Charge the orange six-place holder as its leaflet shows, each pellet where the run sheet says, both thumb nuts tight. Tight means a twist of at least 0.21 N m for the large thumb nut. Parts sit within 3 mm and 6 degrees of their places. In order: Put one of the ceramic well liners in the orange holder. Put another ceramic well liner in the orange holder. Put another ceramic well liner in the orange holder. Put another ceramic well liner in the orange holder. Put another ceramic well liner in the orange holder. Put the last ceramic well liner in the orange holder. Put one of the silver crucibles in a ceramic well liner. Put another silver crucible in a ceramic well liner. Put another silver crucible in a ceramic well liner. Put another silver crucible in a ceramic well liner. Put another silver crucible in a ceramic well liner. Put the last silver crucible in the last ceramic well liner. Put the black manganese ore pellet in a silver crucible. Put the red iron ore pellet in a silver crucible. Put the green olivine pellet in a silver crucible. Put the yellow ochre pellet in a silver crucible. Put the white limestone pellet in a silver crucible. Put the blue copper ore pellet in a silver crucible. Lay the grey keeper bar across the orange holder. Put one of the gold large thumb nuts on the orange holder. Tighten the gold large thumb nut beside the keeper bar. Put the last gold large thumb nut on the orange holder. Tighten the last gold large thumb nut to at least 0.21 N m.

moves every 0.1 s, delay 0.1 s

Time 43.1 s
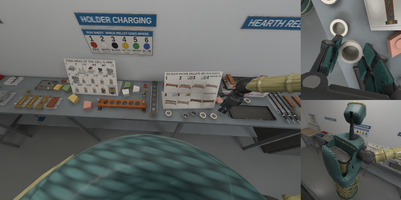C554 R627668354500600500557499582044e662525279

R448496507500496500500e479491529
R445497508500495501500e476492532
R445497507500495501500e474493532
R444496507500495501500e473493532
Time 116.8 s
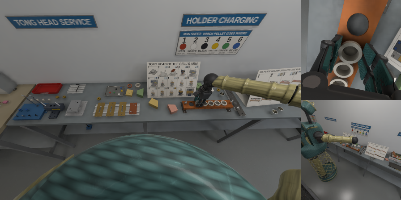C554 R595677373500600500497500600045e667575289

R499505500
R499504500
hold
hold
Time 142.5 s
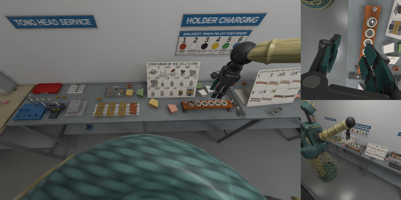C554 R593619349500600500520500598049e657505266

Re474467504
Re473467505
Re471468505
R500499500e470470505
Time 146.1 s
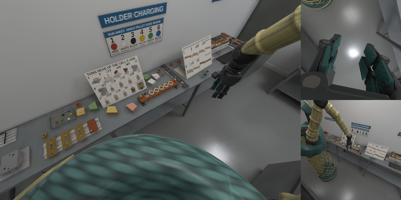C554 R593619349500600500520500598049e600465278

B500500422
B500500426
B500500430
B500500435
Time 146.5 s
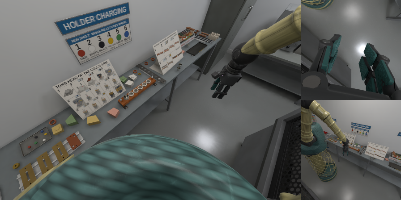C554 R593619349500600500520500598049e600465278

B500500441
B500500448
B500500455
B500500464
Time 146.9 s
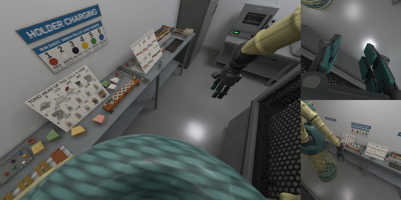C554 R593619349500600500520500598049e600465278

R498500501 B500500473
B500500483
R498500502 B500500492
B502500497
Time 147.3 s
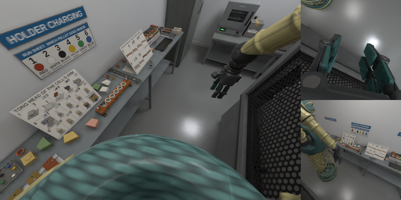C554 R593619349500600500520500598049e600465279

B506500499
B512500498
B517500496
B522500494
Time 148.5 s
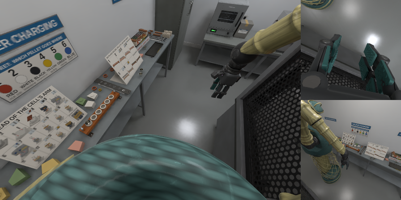C554 R593619349500600500520500598049e600465279

B561499486
B563499485
B565499483
B567499483
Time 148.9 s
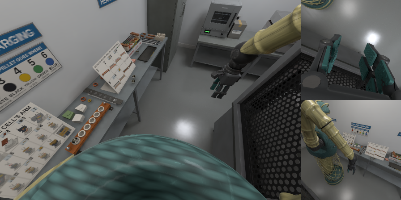C554 R593619349500600500520500598049e600465279

B569499483
B570499482
B570499482
B571499482
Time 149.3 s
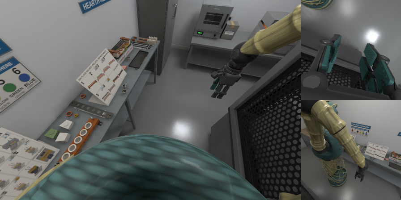C554 R593619349500600500520500598049e598465275

B570499482
B569499482
B567499483
B567499483
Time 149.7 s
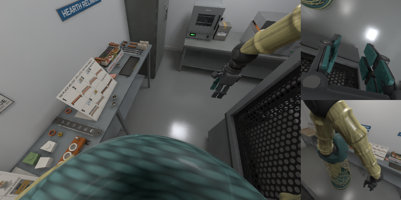C554 R593619349500600500520500598049e600465279

B564499483
B561499484
B559499485
B556499486
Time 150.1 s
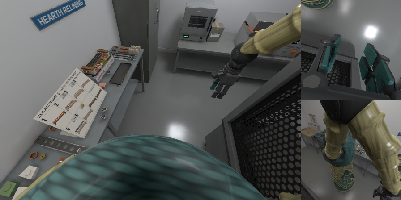C554 R593619349500600500520500598049e598465276

B552499487
B549499488
B544499490
B540500491
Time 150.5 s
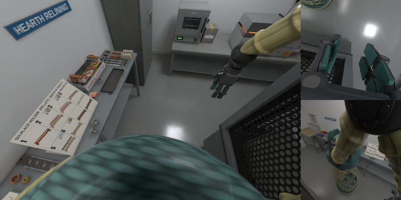C554 R593619349500600500520500598049e600465278

B535500492
B530500491
B525500493
B520500495
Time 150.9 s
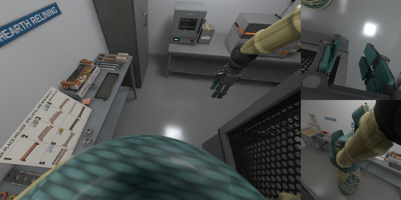C554 R593619349500600500520500598049e599465278

B515500496
B510500497
hold
B501500502
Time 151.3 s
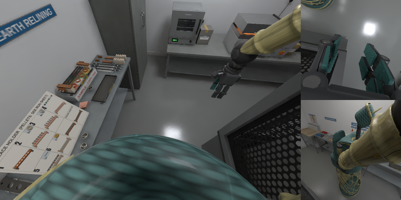C554 R593619349500600500520500598049e600465278

B500500508
B499500515
B499500522
R498500501 B500500529
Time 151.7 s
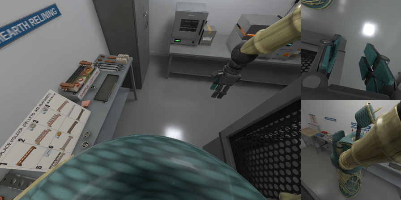C554 R593619349500600500520500598049e600465279

B500500535
B500500541
B500500546
B500500552
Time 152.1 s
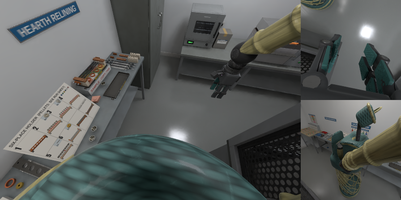C554 R592619349500600500520500598049e600465277

B500500557
B500500562
B500500567
R498499501 B500500571
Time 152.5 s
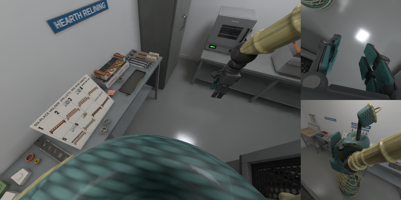C554 R592619349500600500520500598049e599465279

B500500574
B500500577
B500500579
B500500581
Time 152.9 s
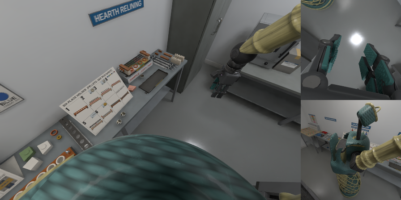C554 R592619349500600500520500598049e599465279

B500500585
R499500500 B500500586
B500500586
B500500586
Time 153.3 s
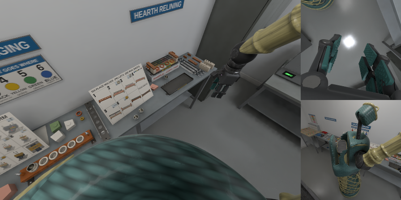C554 R592619349500600500520500598049e601465276

B500500585
B500500583
B500500583
B500500579
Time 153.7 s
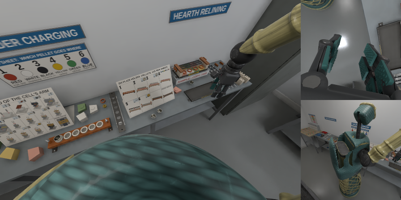C554 R592619349500600500520500598049e599465279

B500500577
B500500575
B500500571
B500500567
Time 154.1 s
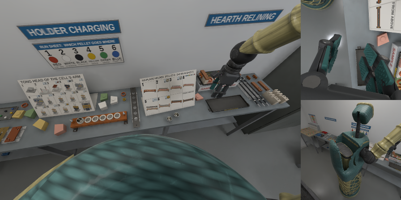C554 R592619349500600500520500598049e601465276

R500500499 B500500563
B500500558
B500500552
B500500548
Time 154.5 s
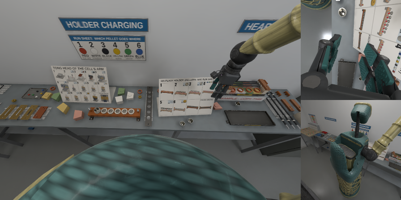C554 R592619349500600500520500598049e599465279

B500500541
B500500536
R501499499 B500500529
B500500523
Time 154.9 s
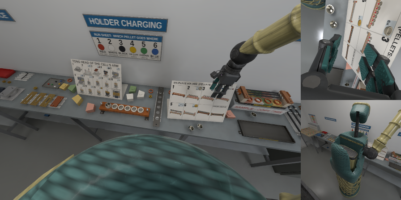C554 R592619349500600500520500598049e599465279

B500500516
R501500499 B500500509
hold
hold
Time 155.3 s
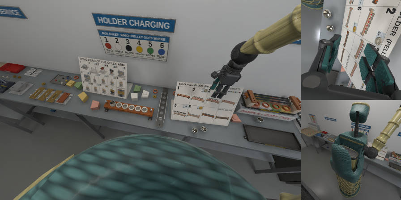C554 R593619349500600500520500598049e600465279

R510499507
R520499516
R530500524
R536499529
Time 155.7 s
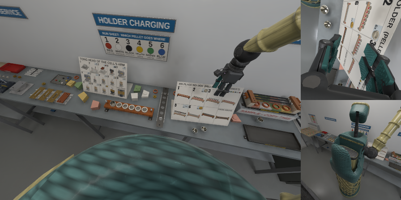C554 R601618355500600500520500598049e605468280

R539499530
R538498530
R539499530
R539499530
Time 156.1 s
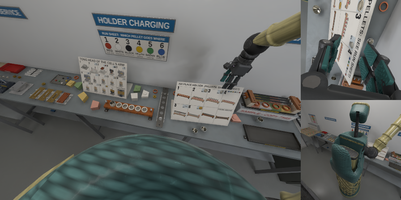C554 R618618368499600500520500598049e616476284

R540500529
R541500528
R541502525
R539506523
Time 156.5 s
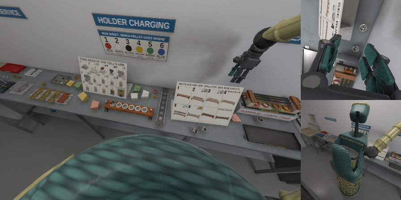C554 R636618380499600500520500598049e624485288

R533518519
R526530513
R518540507
R511546502
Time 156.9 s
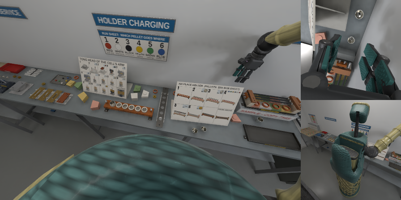C554 R648630386500600500520500598049e631497295

R506549499
R503550499
R502549499
R502548499
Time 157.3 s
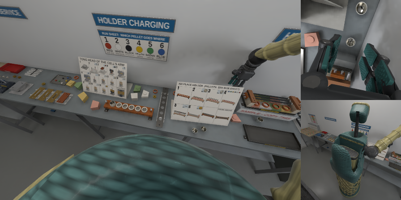C554 R650649386500600500520500598049e633506302

R501542499
R500536498
R500529499
R500522499
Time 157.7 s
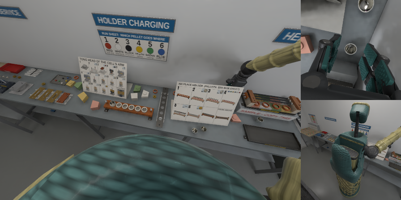C554 R651668386500600500520500598049e635519309

R500513499
hold
hold
hold
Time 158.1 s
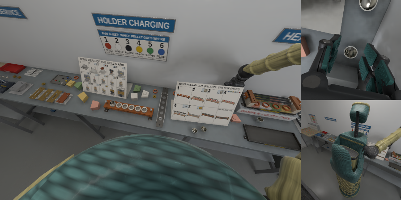C554 R652671386500600500520500598049e635522311

hold
R499500500
hold
R499500500
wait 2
R507507501
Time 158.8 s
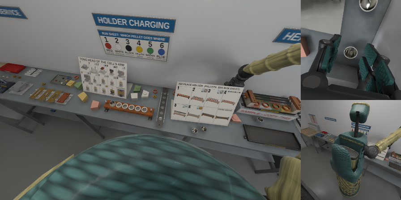C554 R651671386500600500520500598049e635522311

R514515501
R517524501
R514528501
R508525501500500500500
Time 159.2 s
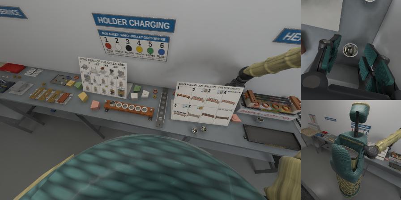C554 R657679386500600500521500598049e639531312

R501517500
R498508499
R499502500
hold
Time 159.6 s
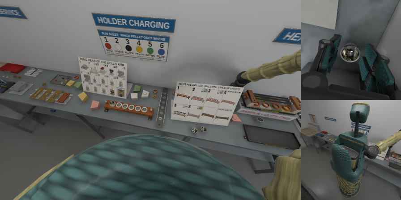C554 R658685386500600500521500598049e639535314

R500500500500500500480
hold
hold
hold
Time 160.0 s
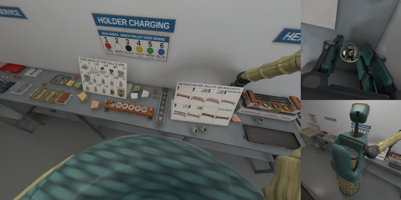C554 R658686387500600500521500598035e639535314

hold
hold
Re504501496
Re513505490
Re520510485
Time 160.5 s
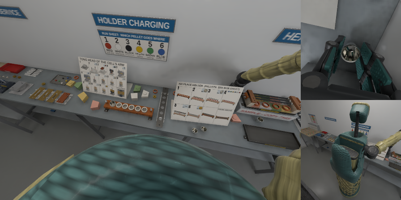C554 R659685386500600500520500598035e642536312

R500500499e522511482
Re522513481
Re522515481
R499500500e521517482
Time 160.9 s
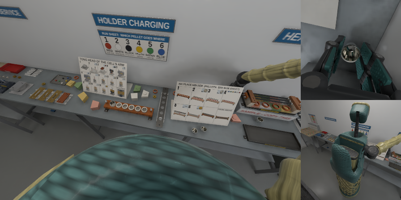C554 R658685387500600500520500598035e649540306

Re521518481
R499501499e520519481
R499501499e519520481
R499497499e517518482
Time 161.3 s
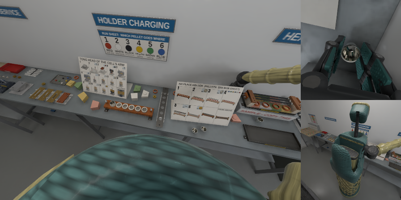C554 R658685387500600500520500598035e659549296

R499487499e511505486
R496475500e505491490
R487465502e500480493
R476464503e496476497
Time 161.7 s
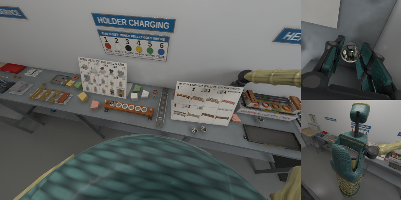C554 R657678386500600500521500598035e662547291

R463471504e491477504
R455479505e488481510
R451485506e485484514
R448488508e483486517
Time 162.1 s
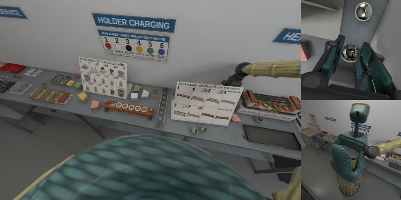C554 R641667388500600500520500598035e658538294

R447491508e481489520
R447493508e479489521
R446495508500500500500e477491523
R446496509e476493524
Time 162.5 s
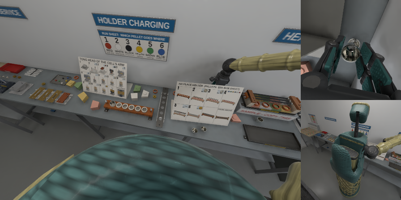C554 R618663392500600500520500598035e648532304

R446497509e475494524
R447498509e473494524
R447499508e472495524
R446498508e471496523
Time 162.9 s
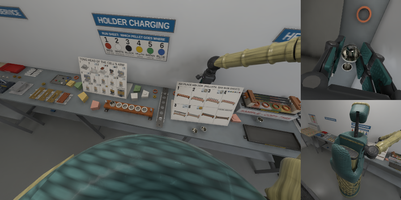C554 R595662396500600500520500598035e636530314

R446498509e470497523
R447498509e469497522
R447497509e468498522
R447497508e468499520
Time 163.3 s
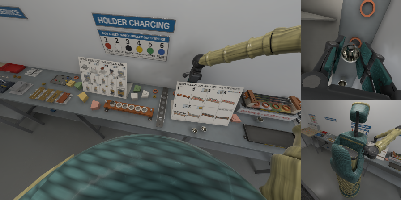C554 R572662399500600500520500598035e623529324

R446498507e466499520
R446498504e466500519
R447498500e467497516
R447498495e467496514
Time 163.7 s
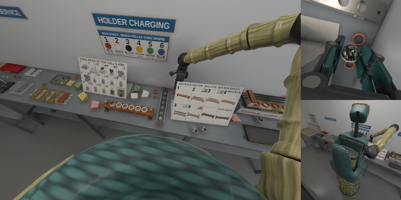C554 R549661402500600500520500598035e608528332

R448498490e467495512
R449499484e468492509
R451499478e469491507
R454499473e470491506
